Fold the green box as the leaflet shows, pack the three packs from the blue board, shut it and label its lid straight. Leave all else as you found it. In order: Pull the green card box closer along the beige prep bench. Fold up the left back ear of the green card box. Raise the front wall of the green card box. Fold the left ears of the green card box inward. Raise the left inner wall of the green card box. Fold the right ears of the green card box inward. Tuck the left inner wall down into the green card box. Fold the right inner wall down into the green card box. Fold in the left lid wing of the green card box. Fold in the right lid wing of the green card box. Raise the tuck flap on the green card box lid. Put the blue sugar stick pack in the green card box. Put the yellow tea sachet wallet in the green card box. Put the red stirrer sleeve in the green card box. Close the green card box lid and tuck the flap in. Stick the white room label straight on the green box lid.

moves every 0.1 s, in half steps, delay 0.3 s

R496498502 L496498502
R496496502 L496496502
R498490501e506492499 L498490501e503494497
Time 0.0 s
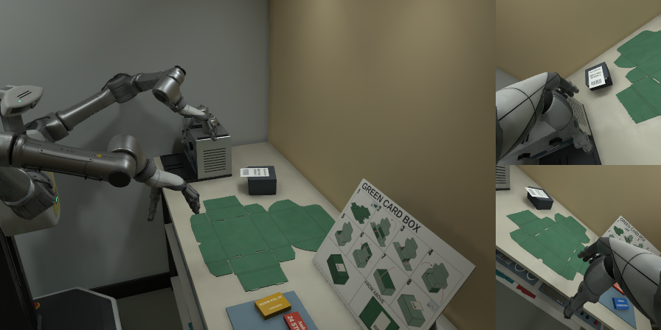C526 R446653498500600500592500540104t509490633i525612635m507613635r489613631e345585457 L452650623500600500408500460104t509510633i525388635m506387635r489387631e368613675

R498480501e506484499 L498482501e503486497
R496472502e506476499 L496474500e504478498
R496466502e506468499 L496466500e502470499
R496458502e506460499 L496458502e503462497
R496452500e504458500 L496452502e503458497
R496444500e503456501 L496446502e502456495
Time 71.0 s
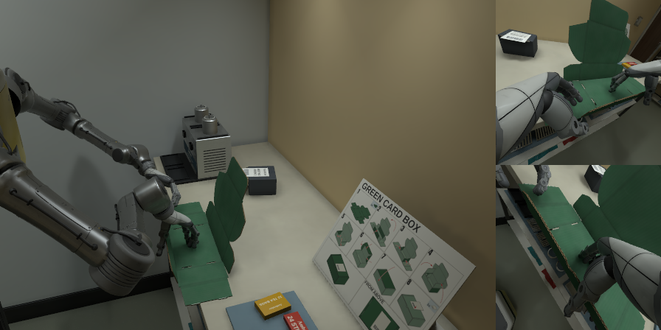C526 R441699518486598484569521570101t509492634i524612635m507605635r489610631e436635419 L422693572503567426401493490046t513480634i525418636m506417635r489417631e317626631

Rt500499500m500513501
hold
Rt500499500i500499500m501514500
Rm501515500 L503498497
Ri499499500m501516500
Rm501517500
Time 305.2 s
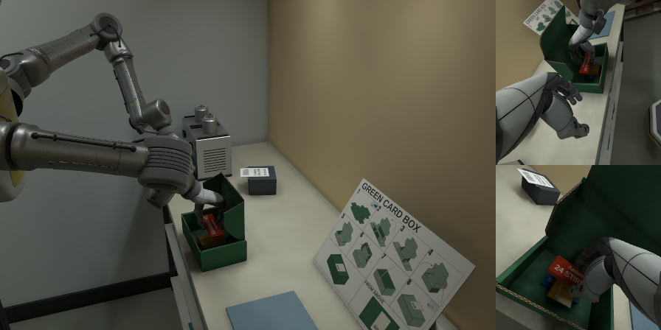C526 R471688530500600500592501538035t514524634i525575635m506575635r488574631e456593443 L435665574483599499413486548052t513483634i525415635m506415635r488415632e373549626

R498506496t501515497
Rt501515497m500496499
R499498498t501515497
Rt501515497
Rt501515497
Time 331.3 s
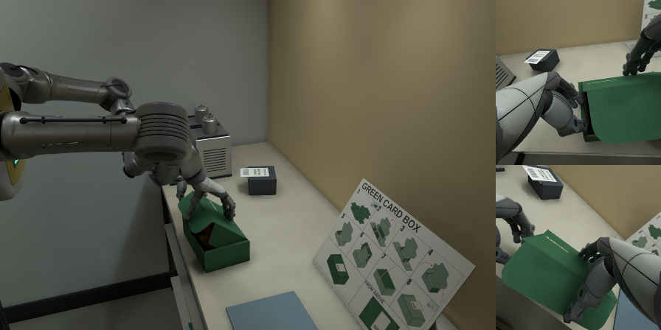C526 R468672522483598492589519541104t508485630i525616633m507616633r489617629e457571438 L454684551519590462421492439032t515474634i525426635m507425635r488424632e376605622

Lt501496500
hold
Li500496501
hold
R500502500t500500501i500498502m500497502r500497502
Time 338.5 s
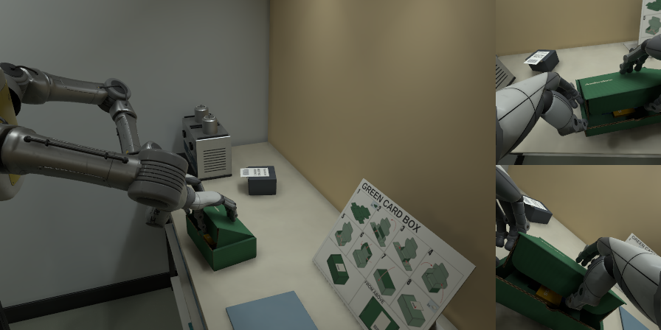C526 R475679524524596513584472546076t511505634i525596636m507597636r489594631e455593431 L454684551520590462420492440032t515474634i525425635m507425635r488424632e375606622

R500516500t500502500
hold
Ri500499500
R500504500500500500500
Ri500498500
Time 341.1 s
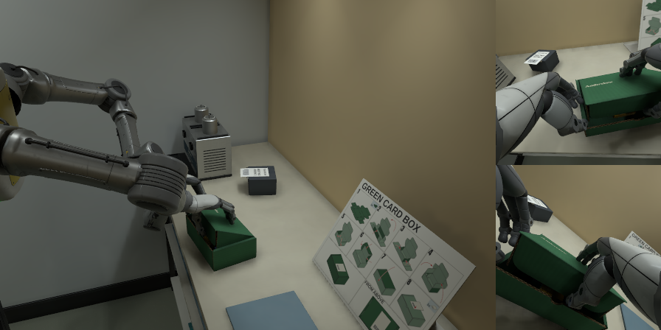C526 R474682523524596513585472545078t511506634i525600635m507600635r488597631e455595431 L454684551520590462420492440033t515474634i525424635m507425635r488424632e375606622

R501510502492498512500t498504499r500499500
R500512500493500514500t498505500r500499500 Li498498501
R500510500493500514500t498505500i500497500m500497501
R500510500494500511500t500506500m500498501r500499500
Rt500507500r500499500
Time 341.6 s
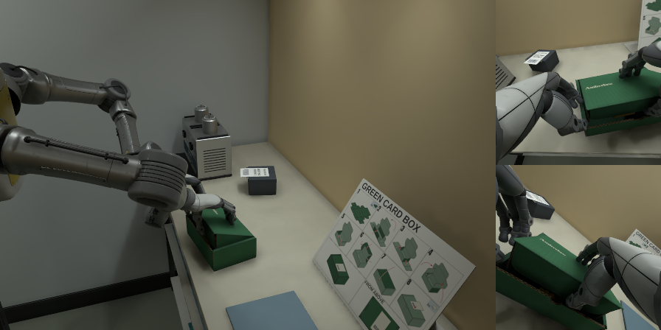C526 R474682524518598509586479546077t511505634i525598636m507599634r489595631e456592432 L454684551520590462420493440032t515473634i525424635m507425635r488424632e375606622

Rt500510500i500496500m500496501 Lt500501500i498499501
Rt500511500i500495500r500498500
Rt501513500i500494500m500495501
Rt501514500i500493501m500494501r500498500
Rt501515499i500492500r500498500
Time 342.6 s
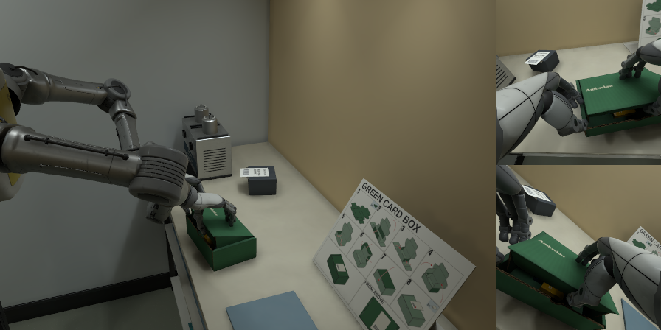C526 R474682524515599508587483546070t512511634i525596635m507598634r489591631e456591433 L454684551520590462420493440033t515474634i525425635m507425635r488424632e375606622

R503508501493500514500t500508500i500494500m500495500r500502500e504476515 Lt500500501
R502506499491500519500t499496500i500502500m500500501r500508500
R495504498490500517500t498489500i500506500m500503501r500510500
R486504493493500514500t498490499i500506500r500508500
R477500488t499494500m500502501 Lt500501500
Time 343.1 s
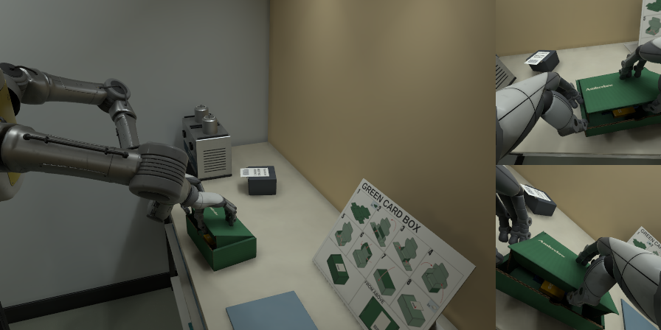C526 R474681524512599506588487546070t512511634i525595635m507598634r489592631e456588434 L454684551520590462420493440032t515473634i525424636m507425635r488424632e375606622

R471496484i500502500
R467494484t500501500m499496500
R470494485m499494500
R481498491i500498500m499493500
Rm500493500
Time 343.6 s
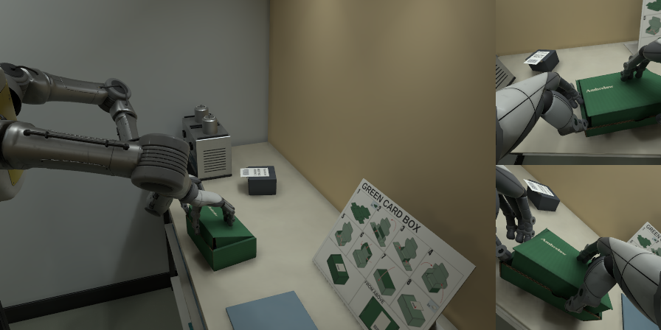C526 R470680521506600503588493547091t510498634i525603635m507606635r489601631e457585432 L454684551520590462420492440033t514475635i525426636m507425635r488424632e375606623

Rm500492500
Lt500500499i499498500
Ri500499501m500492501 L495516498
R497502497500498500500i500499500 L495498498
L493472505e507470506
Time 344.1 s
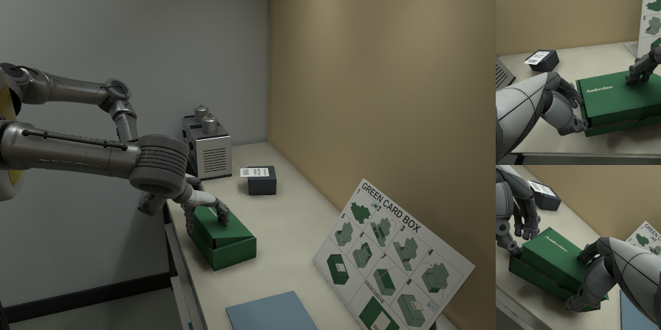C526 R467679520505600503588494547087t510501634i525602635m506604635r489601631e457585431 L454684551520590462420492440033t514474634i525425636m507425635r488424632e375606623

R497502497 L486442523t500500501e491444525
R495502498 L481426541504502498500i501501500e475436537
R494504496m500497500 L485436556512506488500i501502500e463452536
R494508496m501498500 L498456562519508479500e459474531
R495512498 L506476560522510475500e460494524
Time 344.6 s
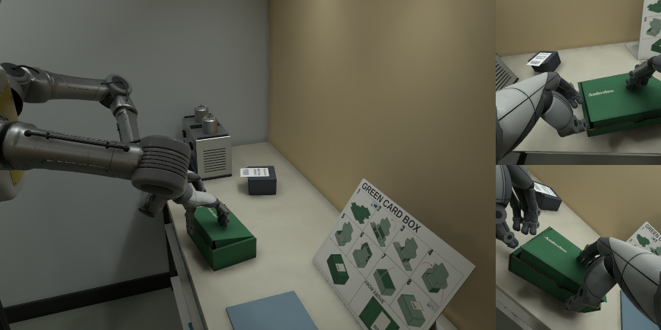C526 R467680520506600503588493548084t510501634i525601635m506599636r489601631e457586431 L452676555519591462421491440034t514474634i524423636m507425635r488424632e372597627

R494516496m500499500 L512486558523512473500e464504518
R494516496 L514488557525512472500
R494514496m500499500e499510507 L511488556525512472500
R494514496m500499500e499506509 L509488557524512470500
R494514496m500499500 L511490556522510471500
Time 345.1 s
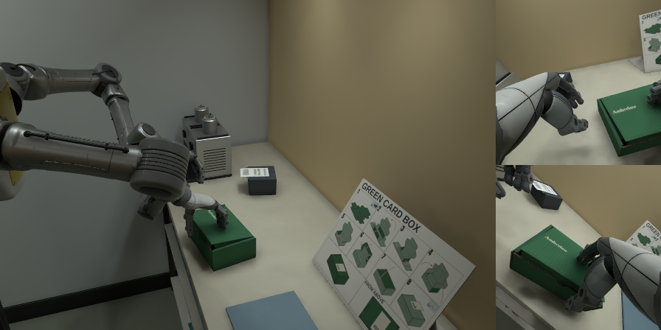C526 R466682519506600503588494547084t510501634i525601635m507599635r489601631e456588431 L454667571534591477417518448033t514474635i525425636m507425635r488424632e362594634

R494514496m500499500 L513490560522510471500
R497512497m500499500 L514492562522512471500e469510509
R497512499m500499501 L511496567524512470500
R497514499 L513498571524512470500
L514500579523512473500e476514504
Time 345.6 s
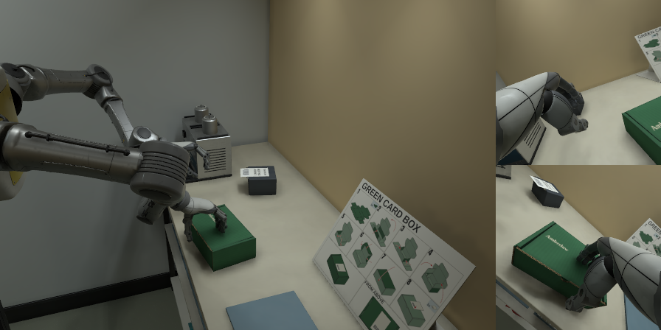C526 R465685519506600503588493547085t510501634i525601635m507601634r489601631e456589431 L458663587555583492421549463033t514474635i525425636m507425635r488424632e352596637

L513504586523510473500e486508502
R498512496m501500502 L513508590523510473500e496508500
L512508584522510475500e503512497
L511504567515510480500e511508495
Rm501501503 L508502544510506487500
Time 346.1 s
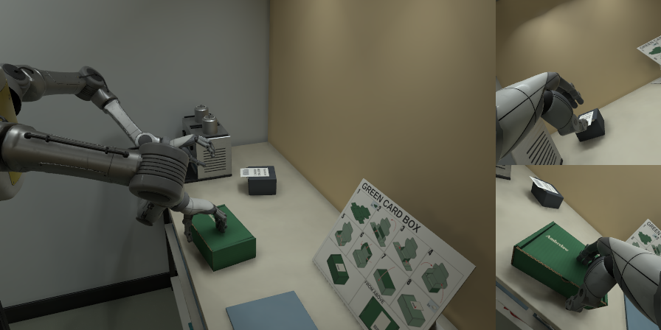C526 R465685519508600504588491547084t510501634i525601635m506600634r489601631e456590431 L462663609575566502434574485033t514474635i525425636m507425635r488424632e346599638

L504500520507502495500
hold
Rm501502502
hold
Rm501502502
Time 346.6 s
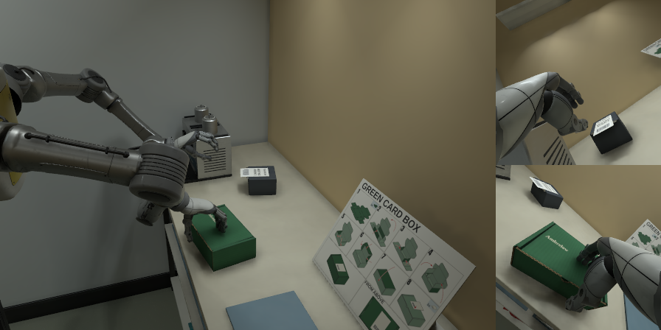C526 R465685519508600504588491547084t510501634i525601635m506600635r489601631e456590431 L464664622583556504444583497033t514474635i525425636m507425635r488424632e348600637

Rm501503502
L501498497
L503498497
hold
Rm502503502
hold
Rt500502500i500498500m501502501r500499500
R497500497t501505500i500494500m500496500r500496500 L505508496500496500500
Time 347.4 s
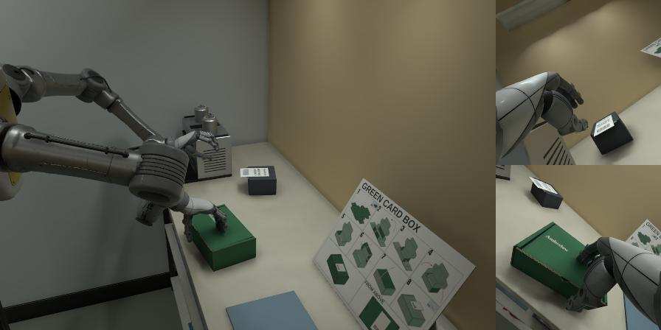C526 R465685519508600504588491547084t510501634i525601635m507600635r489601631e456590431 L465663622583556504444583497033t514474635i525425636m507425635r488424632e348600637

R497480497t501508500i500491500m500492500r500493500 L512518488500488500500
R507466497499490507500t502510500i500490500m500488499r500490500 L521532478499480498500
R517462495501480506500t502511501i500490501m500490500r500490500 L527542471501474497500
R525470492501470508500t502511500i500490500m500490500r500489500e502450475 L533550466502468499500
R530478494501466508500t502511500i500489500m500490500r500489500 L539558468500466500500
R533482495501464508500t501509500i500489500m500489500r500489500 L543558479500472500500
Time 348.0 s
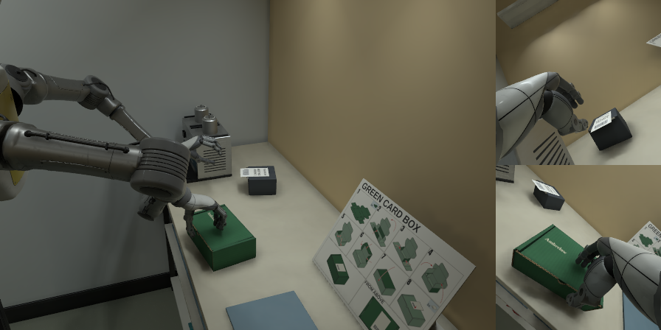C526 R467680519504600503584495553061t512512634i525589635m507590635r489590631e457584428 L469670619582556514445583490033t514474635i525425636m507425635r488424632e351610633

R533484495501462508500t501509500i500490500m500489500r500490500 L550552496502482499500e556554439
R533482495501462508500t501507500i500495500m500495500r500495500 L552540510502490499500e558534447
R533482495503464507500t500503500i500497500m500496500r500496500 L551528517e554522453
R531482495503464507500t500503500 L547514517
R531482495501462508500i500497500 L544502516
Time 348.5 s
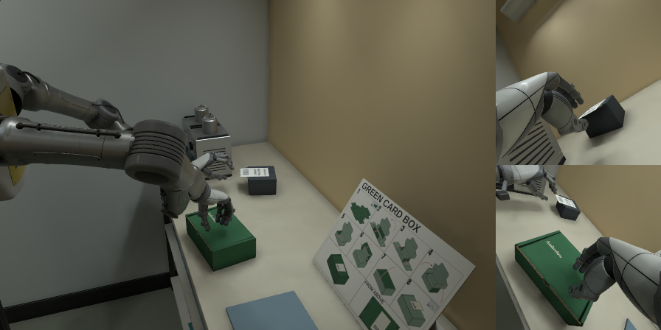C526 R475675518496600504563500578031t515527634i525573635m507574635r489575631e457573424 L482684617577555530449583479033t514474635i525425636m507425635r488424632e364626619

R531482495501462506500t500499500i500499500 L537498515
R532482497502464506500t500501500i500501500 L529496511
R533484497501464508500i500501500 L516498506
R531482495501464508500t500501500
R531482495501464506500e502508551
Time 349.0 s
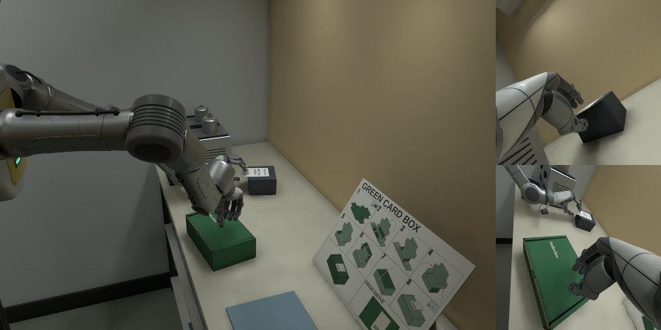C526 R483671517488599503532501595027t515528634i525571636m507572635r489573631e457564430 L493686622577555531449583479033t514474635i525425636m507425635r488424632e373628611

R529484496501464506500e502524545
R531484495501464508500e502542540
R529484496501464508500e502552545
R531486495501464508500e501568548
R529486496501464506500e495582548
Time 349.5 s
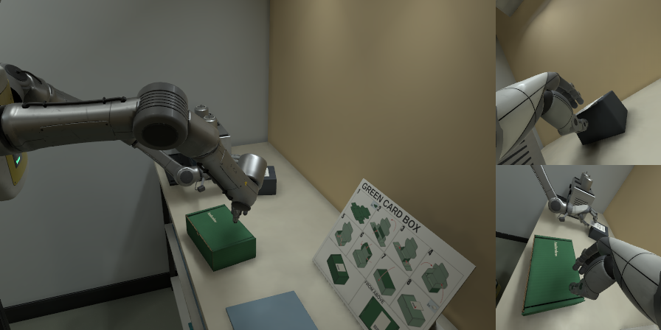C526 R492667517482598499499501600027t515529634i525572636m507572635r489573631e457565441 L494686622577555531449583479033t514474635i525425636m507425635r488424632e373628611

R523488497501472506500e493584549
R514490496500480504500e491574545
R505494496499488503500
L497496497
hold
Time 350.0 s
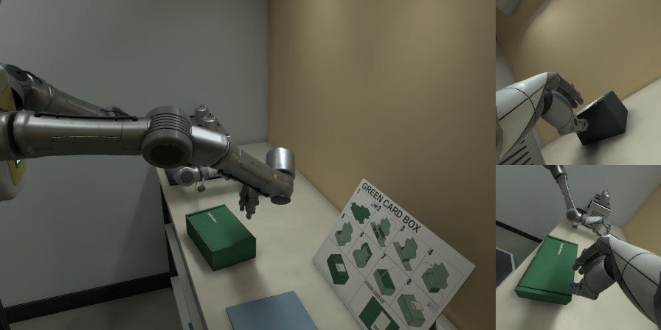C526 R500664516477597494471499596027t515529634i525572636m507572635r489573631e456581451 L494686622577555531449583479033t514474635i525425636m507425635r488424632e373628611

R494498496500500500500
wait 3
R491496495 L497496497
R489496496 L495496498
hold
L497498497
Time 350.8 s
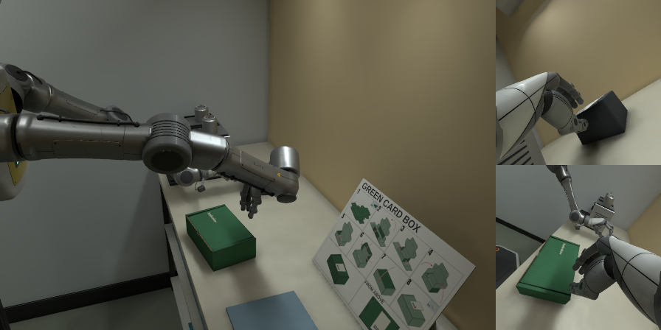C526 R500664516477597493469499595027t515529634i525572636m507572635r489572631e456582452 L494686622577555531449583479033t514474635i525425636m507425635r488424632e373628611

hold
Lt500498500i500501500m500501500r500501500
Lt501495500i500505500m500504500r500505500
Lt501494500i500505500m500505500r500506500
Lt501494500i500506500m500505500r500506500
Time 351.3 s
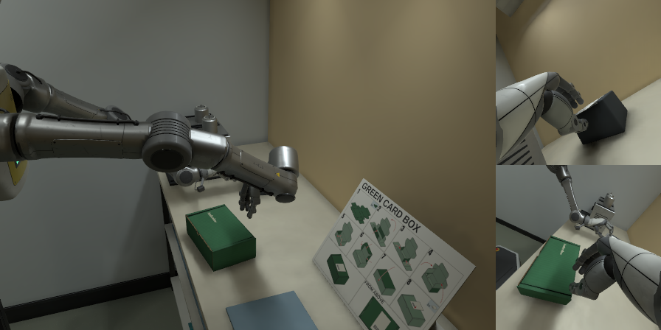C526 R499663516477597493469499595027t515529634i525572636m507572635r489572631e456582452 L494686622577555531449583479032t515474635i525425636m507425635r488424632e373628611

Lt501495500i500506500m500505500r500506500
Lt501495500i500506500m500505500r500506500
Lt501495500i500506500m500505500r500506500
Lt501495500i500506500m500505500r500506500
Lt501495500i500506500m500505500r500506500
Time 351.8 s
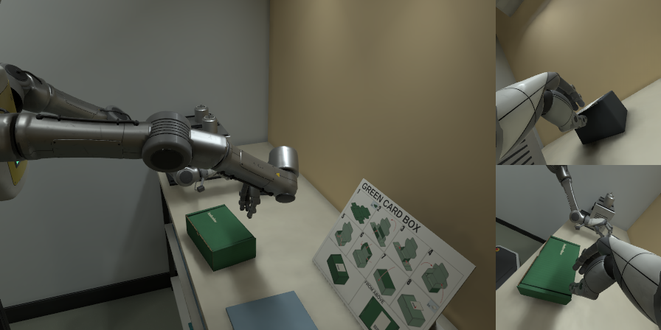C526 R499663516477597493469499595027t515529634i525572636m507572635r489572631e456581452 L493686622577555531449583479015t516465635i525434636m507433635r488434632e373628611

Lt501495500i500506500m500505500r500506500
Lt501495500i500502500m500505500r500505500
Lt500500499i500501499m500506500
Lt501495498i499505498m500501499r500505499
Lt501490497i499508498m500502498
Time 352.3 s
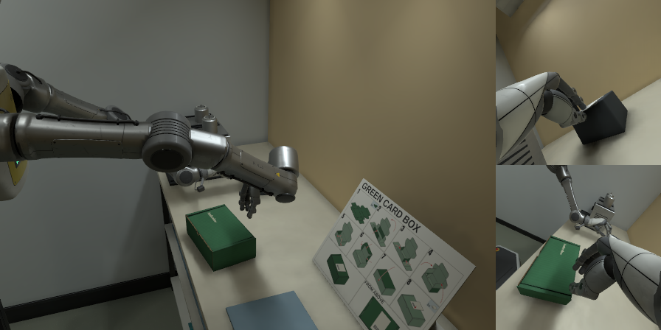C526 R499663516477597493469499595027t515529634i525572636m507572635r489572631e456582452 L493686622577555531449583479003t517460635i525441637m507440636r488443632e373628611

Lt502485495i499508497m500503497r500502499
Lt502485495r500503499
Lt501486496
R497498497 Lt501487496i498507498
Lt501488496
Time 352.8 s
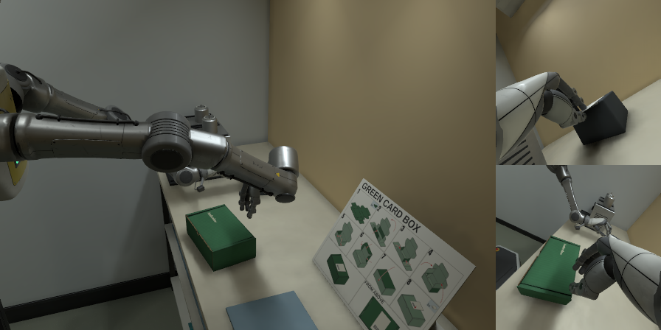C526 R499663516477597493469499595027t515529634i525572636m507572635r489572631e456582452 L493686622577555531449583480001t517459634i526442636m507441635r488444632e373628611

Lt501488496r501504498
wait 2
L499500498
L497492497
L497482497
L493466494
L489448494t501489496i499505498m499501500
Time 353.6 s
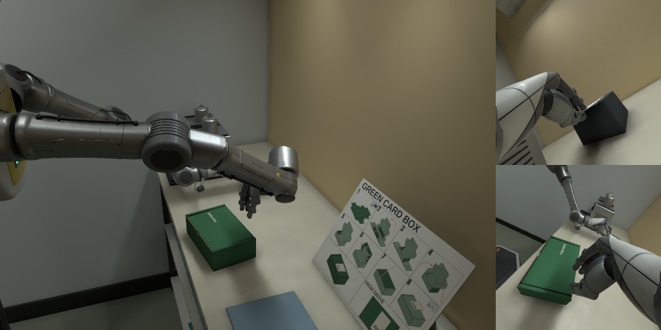C526 R499663516477597493469499595027t515529634i525572636m507572635r489572631e456582452 L493686622577555531449584480000t517459634i525443636m507441635r489444632e373627612

L483432492t500491497i499506498r500501500
L482422493t500493498e480458539
L479420481t500493498e481460537
L476420465502498499500t500493497i498506497r500502499e484466529
L477442436504494498500t499493497m500501499r500501499
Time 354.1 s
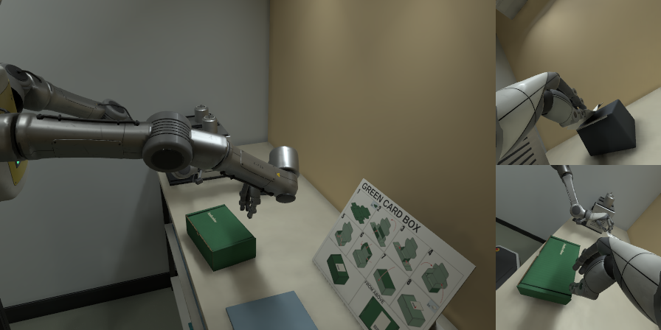C526 R499663516477597493469499595027t515529634i525572636m507572635r489572631e456581452 L491674621577556531448583479000t518454633i525444636m506443634r489447631e367620621

L479468407506490498500t499493497
L482490388506488499500t499493498r500499500e528542460
L485496384508486499500t499493498e537544449
L485498384508486499500t499493498e542548441
L484500383508486499500t499494498e543550433
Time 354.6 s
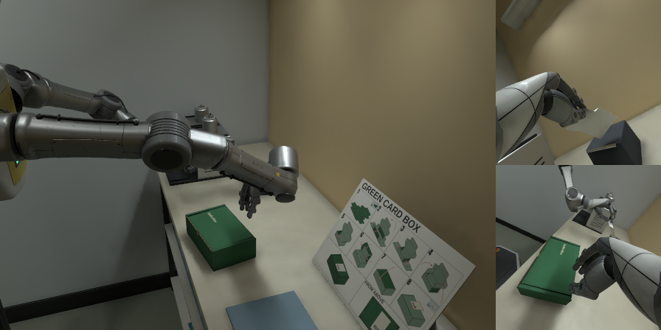C526 R499663516477597493469500595027t515529634i525572636m507572635r489572631e456582452 L485660606575555536450584479000t518454633i525444635m506443634r489448630e366620622

L484498383508488499500t499494498e545550426
L482498383506488499500t498494498e543548418
L483498385506486499500t498495498i499506498e543544412
L483498385508486499500t498495498e542540406
L484498387508488499500t498494498e541536402
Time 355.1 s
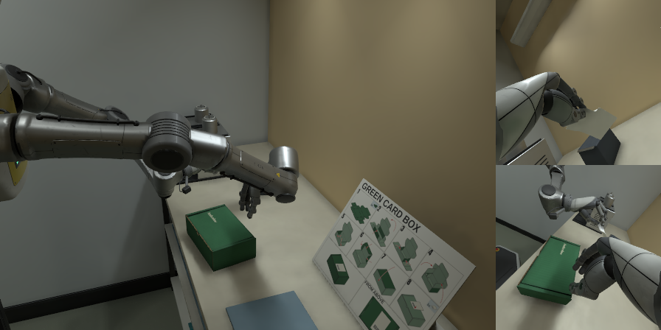C526 R499663516477597493469499595027t515529634i525572636m507572635r489572631e456582452 L482659576571552548453585479000t518454633i525444635m506443634r489447631e376632605

L484498387506488499500t498496498i499505498e538532396
L483502390506486499500t497497499i499504499e528534392
L483508394506488499500t497496499e511540384
L483514401506488498500t497496499
L485520409506490498500t497495498i499504498
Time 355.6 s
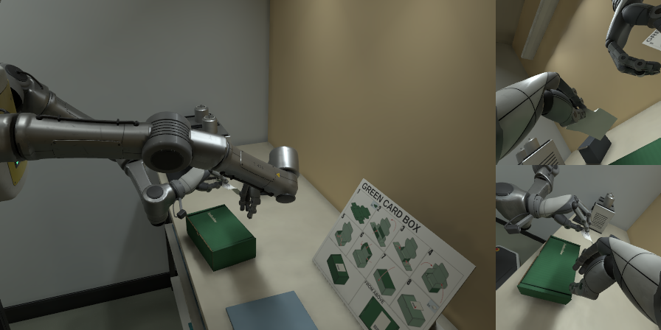C526 R499663515477597493469499595027t515529634i525572636m507572635r489572631e456582452 L478659547565548560456587478000t518455633i525444635m506443634r489447631e386642579

L486520423504492500500t497494498i499505498
L490516441503494501500t497493498
L494508466t497493498
L494502487t497493498i499506498m500502500
L496498502500500500500t497494498
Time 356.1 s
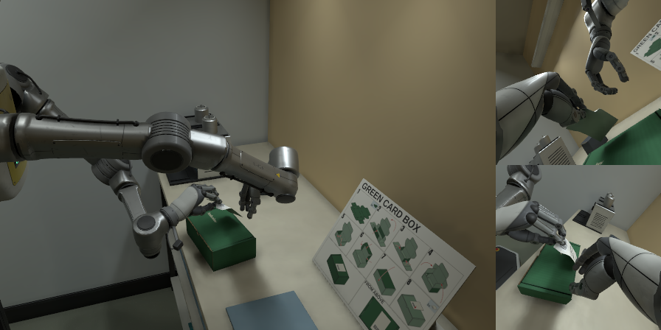C526 R499663515477597493469499595027t515529634i525572636m507572635r489572631e456582452 L474663523558544568458588479000t518455634i525444636m506443634r489447631e386647553

L497498503t497496498i499505498
L498498501t497496498m500501499
L497510499t497495498
L498524501t497495499i499503499e504498494
L496532500497502503500t497495499e507496497
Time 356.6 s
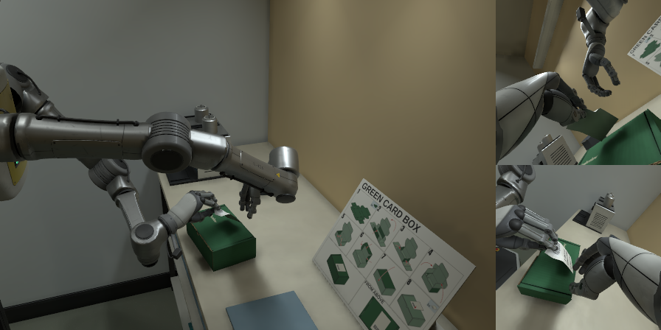C526 R499663515477597493469499595027t515529634i525572636m507572635r489572631e456582452 L474664520558544569459589479000t518455634i525444636m506444634r489447631e386648551

L491530499496502506500t497494498i499504499e504498498
L488526498494500511500t497494497i499506498m500502499
L488520497493500514500t497494497
L487514495491500515500t497493498
L490512498493500514500t497493498
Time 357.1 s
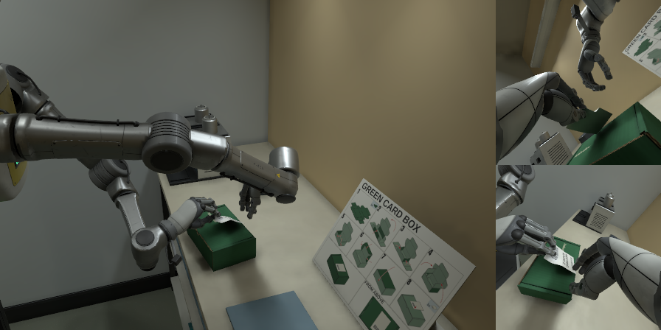C526 R499663515477597493469499595027t515529634i525572636m507572635r489572631e456582452 L473672519557546568456587478000t518455634i525444636m506443634r489447631e386648550

L494512501493500514500t497493498
L496512500493500514500t497493497
L497510499493500514500t497493497
L498508501492500512500t497493497
L499506503492500512500t497493497
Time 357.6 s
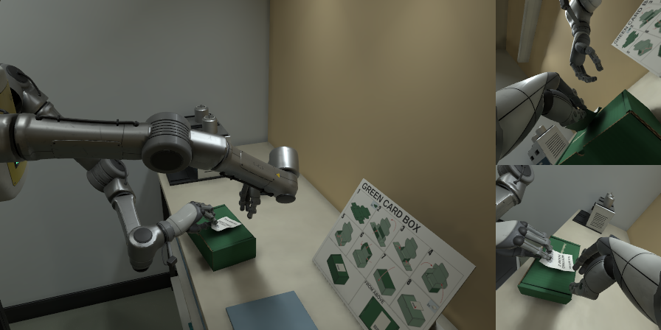C526 R499663515477597493469499595027t515529634i525572636m507572635r489572631e456582452 L471677518550558564445578472000t518455634i525445636m506444634r489447631e384649551

L499506503494500511500t497493498
L499504503495500509500t497494498i499504498
L499506503495500509500t497495499i499504499m500501500
L499506503497500508500t497495499
L499504503497500508500t497495498
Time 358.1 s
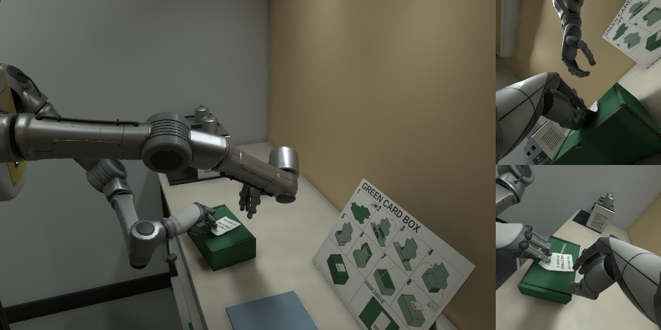C526 R499663515477597493469499595027t515529634i525572636m507572635r489572631e456582452 L471679518543567560436570467000t518455634i525444636m506444634r489447631e384650551

L499502503496500506500t497494498i499506498m500502499
Lt497493498
Lt497493498
Lt497492497
Lt498490496i498506497
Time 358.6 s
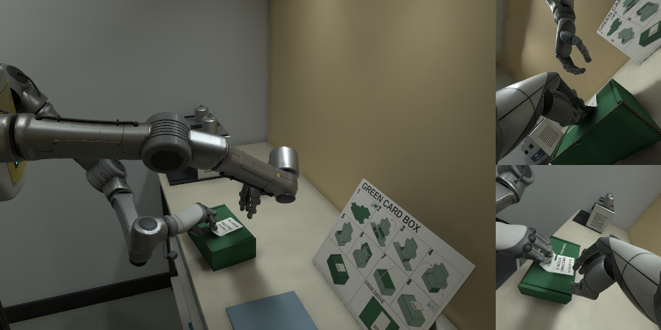C526 R499663515477597493469499595027t515529634i525572636m507572635r489572631e456582452 L471681518538572558432564465000t517456634i526444636m506444634r489447631e384650551

L496498502503504501500t498490496
L493498499505508502500t497491497
L493496499508510503500t497492497i498507497m500502499
L493498499508510503500t497493497
L493498499505508502500t497495498i499505498m500501499
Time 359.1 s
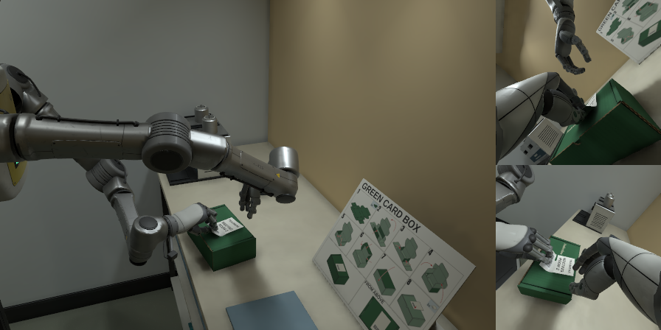C526 R499663515477597493469499595027t515529634i525572636m507572635r489572631e456582452 L471681518539571558431564467000t518455634i526443636m506444634r489447631e384650553

L496500500t497495498
Lt498494499
Lt498494499m500501500
Lt498494498
Lt497494498
